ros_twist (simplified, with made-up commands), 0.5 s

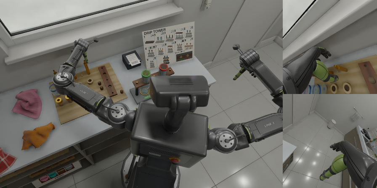R 489 -371 1135, -1 0 -100, 58 -82 -1, 96, tips 15 -12 123, 21 106 124, 4 106 125, -13 107 122, -28 104 102. L 501 639 989, -1 0 -100, -58 -82 1, 75, tips 15 -2 125, 23 -92 125, 6 -92 126, -10 -40 66, -21 -39 60. Base. Camera -262 68 1941, 51 10 -85, 23 -97 3

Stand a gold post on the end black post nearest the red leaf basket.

right_twist: {linear: {x: 0.000, y: 0.000, z: 0.000}, angular: {x: 0.00, y: 0.00, z: 0.00}}
right_gripper: {position: 0.096}
right_thumb: {thumb_x: 0.000, thumb_y: 0.000, thumb_z: 0.000}
right_index: {index_x: 0.000, index_y: 0.000, index_z: 0.000}
right_middle: {middle_x: 0.000, middle_y: 0.000, middle_z: 0.000}
right_ring: {ring_x: 0.000, ring_y: 0.000, ring_z: 0.000}
right_little: {little_x: 0.000, little_y: 0.000, little_z: 0.000}
left_twist: {linear: {x: 0.003, y: 0.001, z: -0.105}, angular: {x: 0.01, y: -0.02, z: 0.00}}
left_gripper: {position: 0.062}
left_thumb: {thumb_x: 0.000, thumb_y: -0.010, thumb_z: 0.000}
left_index: {index_x: 0.001, index_y: 0.019, index_z: 0.000}
left_middle: {middle_x: 0.000, middle_y: 0.018, middle_z: 0.001}
left_ring: {ring_x: 0.000, ring_y: 0.000, ring_z: 0.000}
left_little: {little_x: 0.000, little_y: 0.000, little_z: 0.000}
cmd_vel: {linear: {x: 0.000, y: 0.000}, angular: {z: 0.000}}
